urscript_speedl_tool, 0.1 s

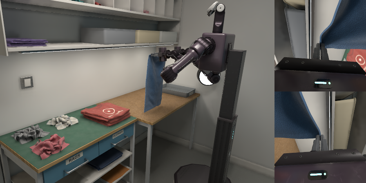R 298 172 1937, -79 10 60, -8 -99 7, 3. L 136 171 1723, -79 11 60, 8 99 -7, 3. Base. Camera 1517, 1 28 96, 100 -3 0

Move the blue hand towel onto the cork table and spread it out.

speedl(in_tool([0.000, 0.000, 0.000, 0.00, 0.00, 0.00]), a=5) # right
rq_move(248) # right
speedl(in_tool([0.000, 0.000, 0.000, 0.00, 0.00, 0.00]), a=5) # left
rq_move(255) # left
set_base([0.009, -0.220, -0.01])
